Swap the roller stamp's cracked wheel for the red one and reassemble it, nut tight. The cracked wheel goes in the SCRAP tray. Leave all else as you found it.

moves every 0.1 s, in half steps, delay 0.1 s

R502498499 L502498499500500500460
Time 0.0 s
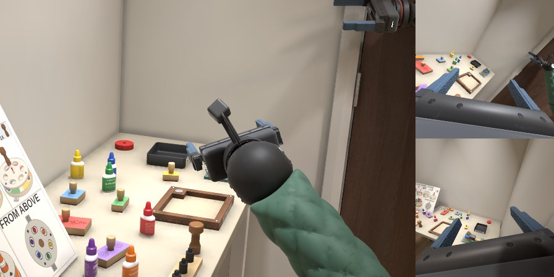C516 R580540673400507495493463593110e714613615 L511578522481507598592467521110e599620379

R505498494 L504502513496510487460
R507496487 L509508535490526463460
R507496477 L511512549482538443465
R509498463 L513512546475544433500
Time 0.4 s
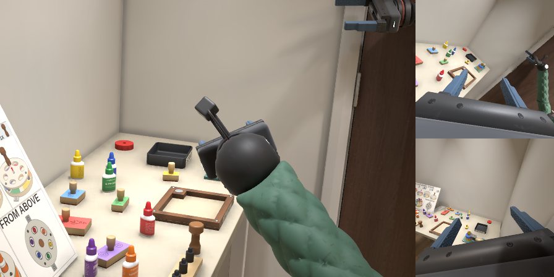C516 R581540671400507496493463593110e714613615 L513579527494513599587453512063e591618379

R515498447 L522504543465542427500
R518498438 L536494541459538431500
R522496430 L547490542452532433500
R525496425 L547490544447526437500e361434550
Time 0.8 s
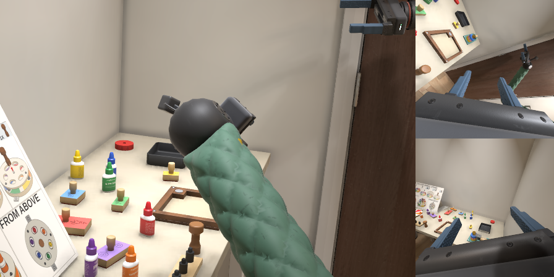C516 R582540660400507496493463593110e718616611 L517580536532531590557418508060e561606382

R525496425 L544496545439516446500e379446568
R525498425 L540500546434508458500e396460583
R522498430 L534504548435500472500e406460586
R519498435 L529510552438494488500e409458591
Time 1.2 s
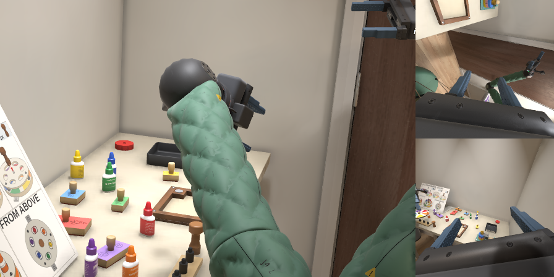C516 R587540645400507496493463593110e723620604 L525580545554550568528413541060e537595393

R517498442 L528514554439490500500e418464599
R517496447 L526520561445490517500e427470613
R518496450 L524526570452490540500e436474629
R518496450 L522530577460494559500e446478641
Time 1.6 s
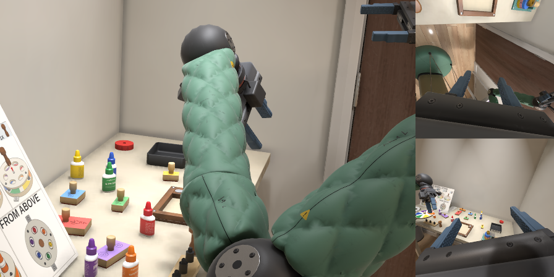C516 R589540633400507496493463593110e725624598 L530585557547576545527439574060e521587412

R517498455 L517530581473506575500e458482639
R515498460 L513530580485522585500
R510496472 L511524574494538586500
R506498486 L510518566497552578500
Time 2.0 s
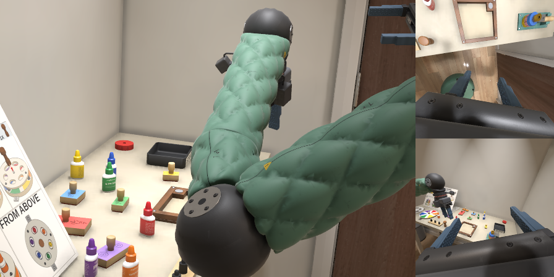C516 R592540625400507496493463593110e727626593 L533592573503596529557475578060e512582438

R504498492 L512516559498564572500
L515514554495572564500
L516512552492580555500
L519512548490586547500
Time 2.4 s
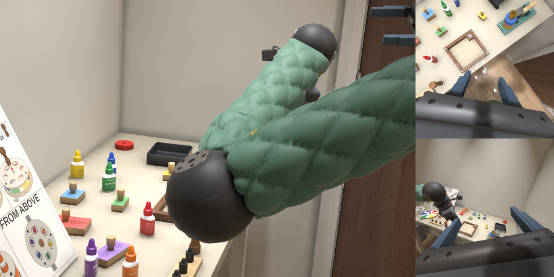C516 R592540624400507496493463593110e728626592 L536595586470589534589513543060e507576452

L521514546486588542500
L521516541481588540500
L522520543478590536500
L524524543476590531500
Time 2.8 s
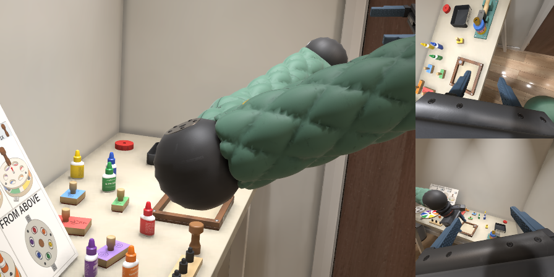C516 R592540624400507496493463593110e728626592 L540599595468584543589543482060e503568458

L523526541470590526500
L523526539467588523500
L525528538464590520500
L523528535460588513500
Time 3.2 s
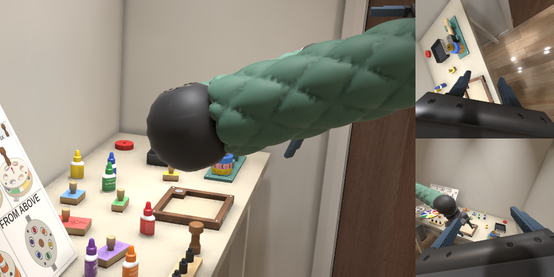C516 R592540624400507496493463593110e728626592 L544605604480589542550546426060e499558467

L520528529452586507500
L514526525446580502500
L515518520446578496500
L516506518453572492500
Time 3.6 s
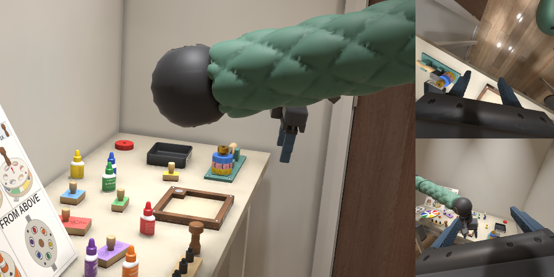C516 R592540624400507496493463593110e728626592 L547612610494598517495517402060e499548484

L511498507470544493500
L504496501
hold
L498496494502500499500
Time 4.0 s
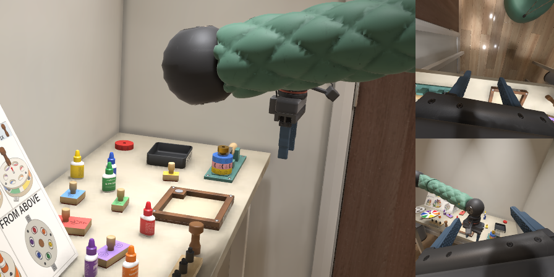C516 R592540624400507495493464593110e728626592 L549612613500600500470500405060e502543496

hold
hold
hold
hold
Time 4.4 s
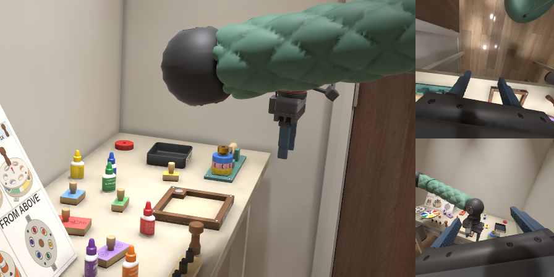C516 R592540624400507495493463593110e728626592 L549612612500600500469500405060e502543496

R501496496
R500494494 L501496496
hold
hold
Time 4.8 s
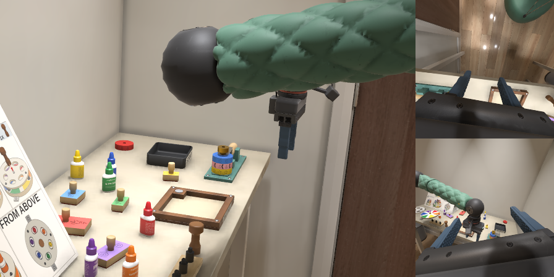C516 R592540624400507495493463593110e728626592 L549612612500600500469500405060e502543496

hold
hold
B501500500
B505500500
B510500500
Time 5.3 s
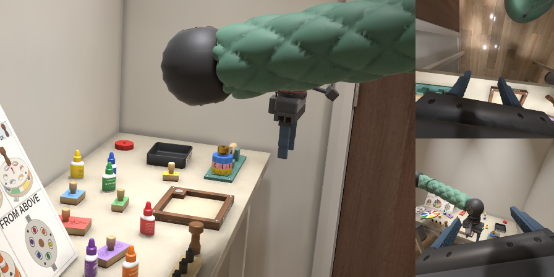C516 R592540624400507495493463593110e727626592 L549612612500600500469500405060e501543496

B514499500
B519499500
B523499500
B527499500
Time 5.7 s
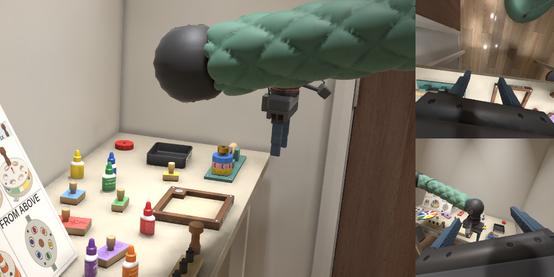C516 R588540629400507495493464593110e724626597 L545612617500600500469500405060e498543500

B530498500
B533498500
B534498500
B535498501
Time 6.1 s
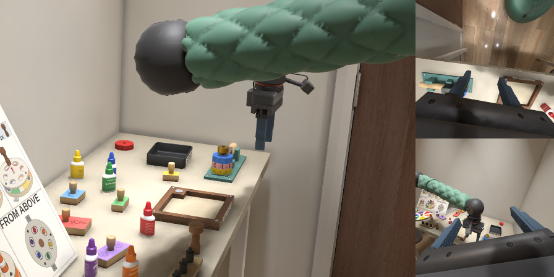C516 R580540638400507495493464593110e716626606 L537612627500600500469500405060e490543509

B536498501
B536498500
B534499500
B532499500
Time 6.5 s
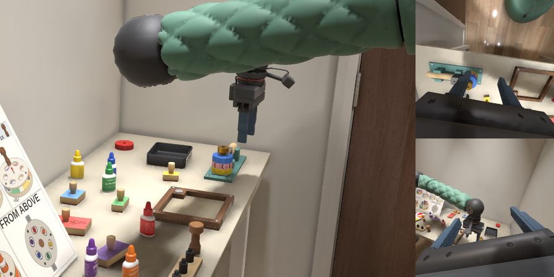C516 R570540649400507495493464593110e707626617 L527612638500600500470500405060e481543520

B530498500
B527498500
B524499500
B519499500
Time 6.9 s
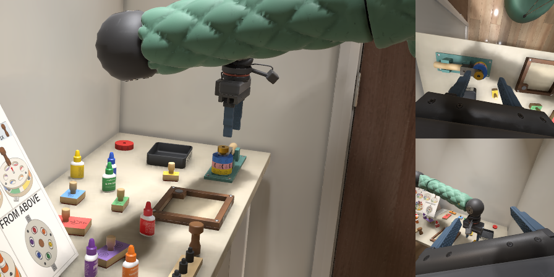C516 R562540658400507495493464593110e699626626 L519612647500600500470500405060e473543529

B514499500
B509500500
B505500500
hold
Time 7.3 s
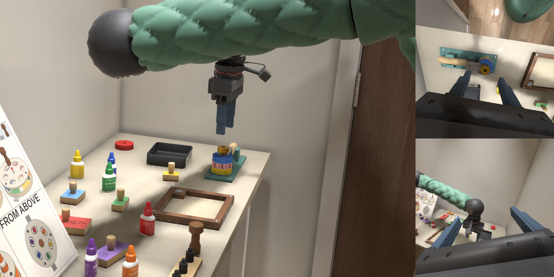C516 R559540662400507495493464593110e695626631 L516612651500600500470500405060e469543534

hold
hold
hold
L499520498500518500480
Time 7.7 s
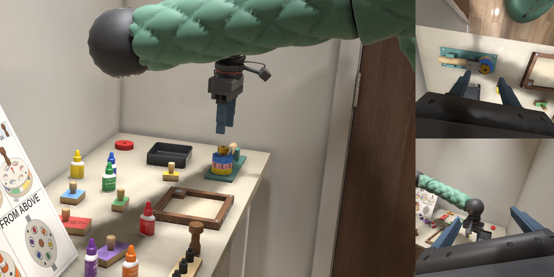C516 R559539662400507495493463593110e694626631 L516612651500600500470500405060e468543534

L499540496500532500500
L501552496500528500500
L501548497500514500500
L501540496
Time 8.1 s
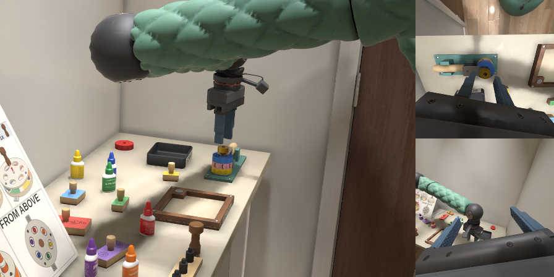C516 R559540662400507495493464593110e694626631 L516620651500600500454500411040e469545534

L501526496
L501512497
hold
L499496498
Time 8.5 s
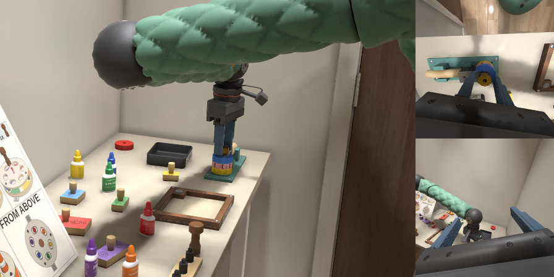C516 R559540662400507495493463593110e694626631 L516626650500600500454500411040e470548535

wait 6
L499496498500500500460
hold
L501496497
hold
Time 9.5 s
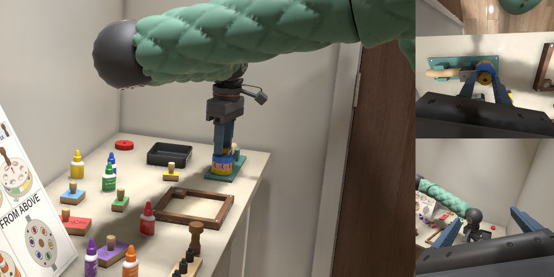C516 R559540662400507495493463593110e694626631 L516625651500600500454500411027e470548535

hold
hold
L501496497500476500500
L501496497500434500500
L499496498500402500500
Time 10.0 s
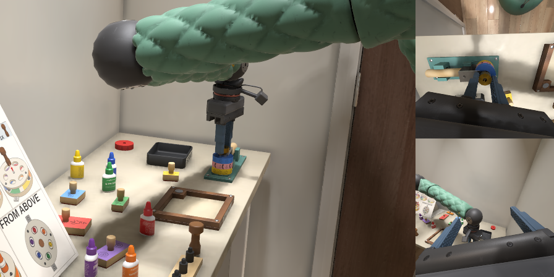C516 R559540662400507495493463593110e694626631 L516625651500600500458500409026e470549535

L499498498500390500500
L499498498500388500500
L501498497501390502500
L501498497501388502500
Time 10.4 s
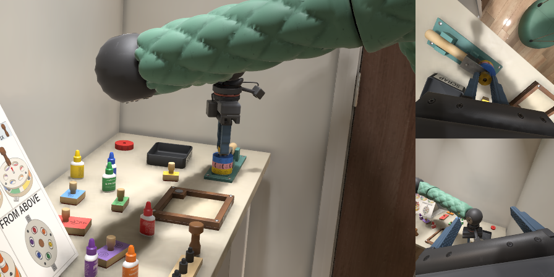C516 R559540662400507495493463593110e694626631 L516625650501600500529499404026e472554533

L502496499500390500500
L502498499500388500500
L502498499500388500500
L502498499501390502500
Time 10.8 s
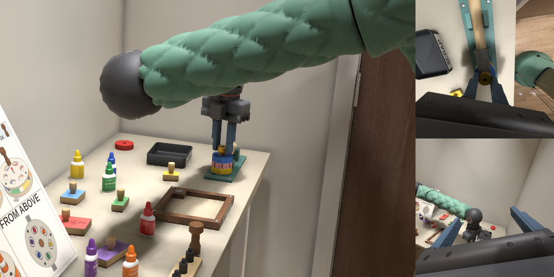C516 R559540662400507495493463593110e694626631 L516625650500600500588499453026e474561531

L500498500501388502500
L500498500501390502500
L500498500500390500500
L500498500501388502500
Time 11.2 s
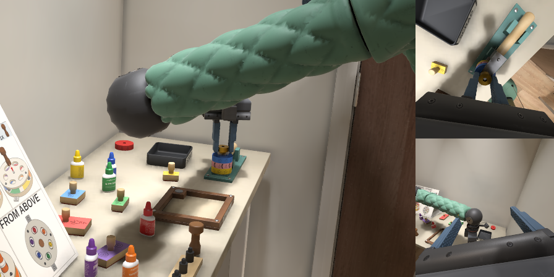C516 R559540662400507495493463593110e694626631 L516625650500600499596500528026e478568530

L498498501501388502500e530548501
L497498499501390502500
L499498498501388502500
L499498498501388502500
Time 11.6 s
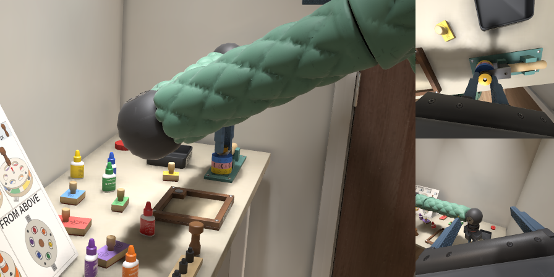C516 R559540662400507495493464593110e694626631 L516625650501600499548500588026e483577529

L499498498501388502500
L499498498501392502500
L499498498501390502500
L499498496502412499500
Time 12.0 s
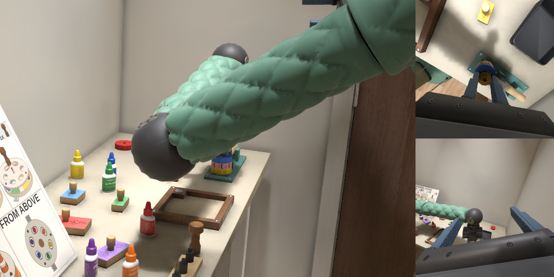C516 R559540662400507495493464593110e694626631 L516625651500600499472501596026e489587528

L499498496502452499500
hold
hold
hold
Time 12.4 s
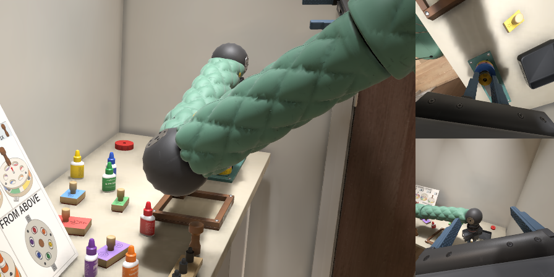C516 R559540662400507495493463593110e694626631 L516625650500600500436500577026e493592528

L499498498500502500512
hold
hold
hold
hold
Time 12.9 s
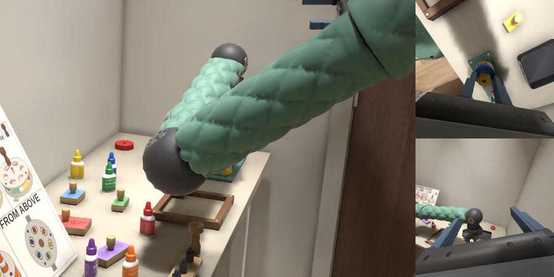C516 R559540662400507495493464593110e694626631 L516625651500600499437501577038e493592528

hold
L501496497501524502500
L501496497500566500500
L499496498500600500500
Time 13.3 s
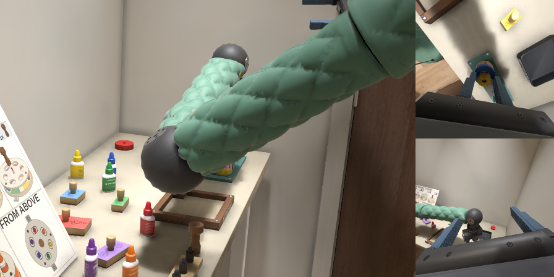C516 R559540662400507495493464593110e694626631 L516625651499600500446500584038e493591528

L499498496500612500500
L499496496502612499500e470458505
L501496497501614497500
L501496497500614500500
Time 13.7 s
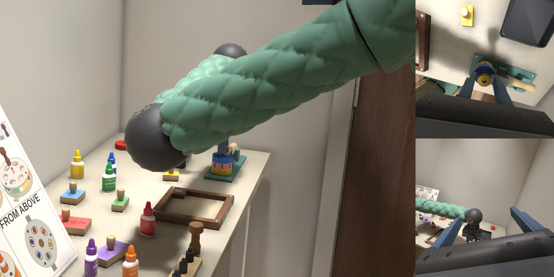C516 R559540662400507495493464593110e694626631 L516625651500600500521500598038e485581529

L501496496500616500500
L501496497500612500500
L499496498500612500500
L499496498499612498500
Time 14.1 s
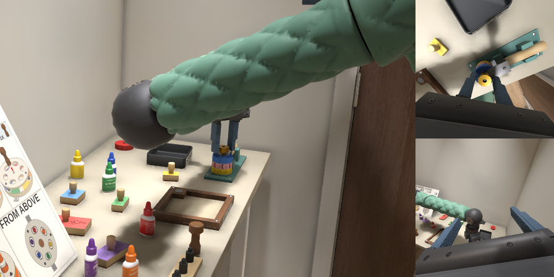C516 R559540662400507495493463593110e694626631 L516625651499600500580501560038e480572530

L499496496499614498500
L501498496502612499500
L501498497502612499500
L501496497500614500500
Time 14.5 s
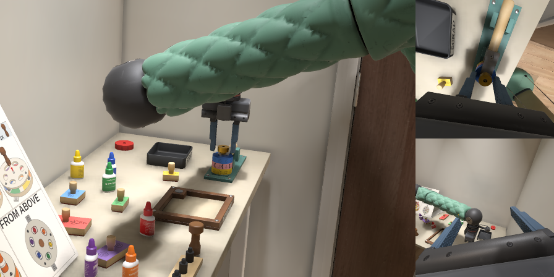C516 R559540662400507495493464593110e694626631 L516625650500600500597500475038e475564531

L499496498500614500500
L501496497500614500500
L501496497499612498500
L501496497499612498500
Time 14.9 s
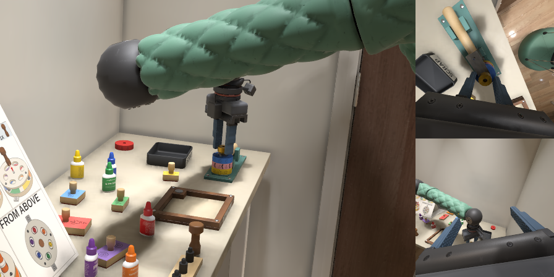C516 R559540662400507495493464593110e694626631 L516625650500600500549500413038e472556532

L499496498500614500500
L499498498500616500500
L501498497500616500500
L501496496500612500500
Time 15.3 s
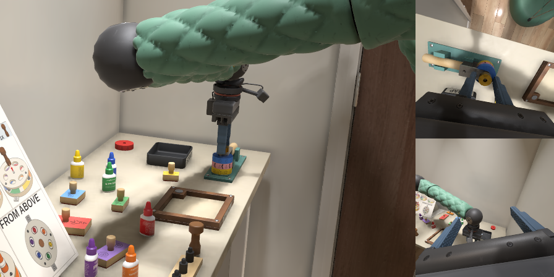C516 R559540662400507495493463593110e694626631 L516625651500600500471500404038e471549534

L501494497502614499500
L499498496500614500500
L499498498500616500500
L501498497500592500500
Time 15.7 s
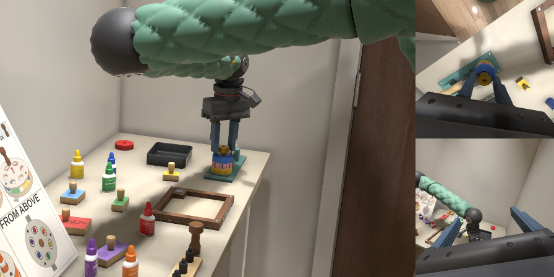C516 R559540662400507495493463593110e694626631 L516625650500600500411500454038e469543536

L501496497500548500500
hold
hold
L499496498500500500462
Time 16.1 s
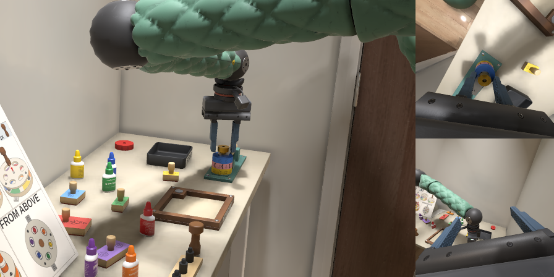C516 R559540662400507495493464593110e694626631 L516625650500600500401500484038e469540537

hold
hold
hold
L501498497500492500500
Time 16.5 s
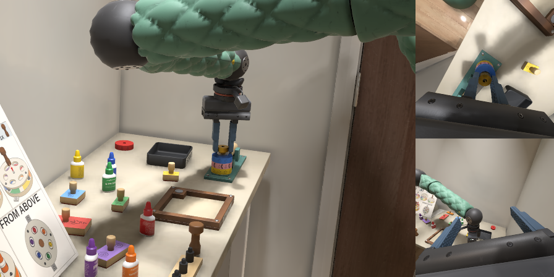C516 R559540662400507495493463593110e694626631 L516625650500600500401500484026e469540537

L501498497500454500500
L501498497500414500500
L499496498500390500500
L499496498502386499500
